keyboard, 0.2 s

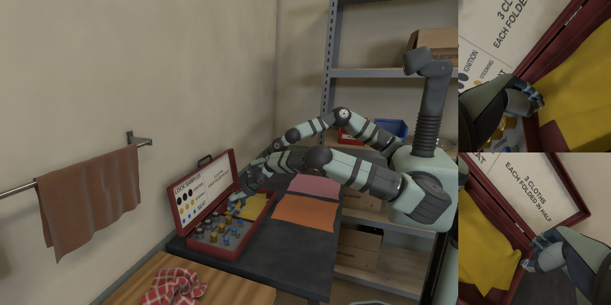R 114 504 1178, -7 100 2, -90 -7 42, 26, tips 12 20 105, 18 59 105, 3 58 105, -11 59 103. L 25 583 1002, 0 100 -1, 95 0 -30, 0, tips 13 -34 103, 17 -45 105, 3 -46 105, -10 -47 102. Base. Camera 616, -1 30 95, 100 2 0

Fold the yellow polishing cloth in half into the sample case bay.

L> f7 thumb 1 -4 -2 index 0 2 -1 middle 0 1 -1
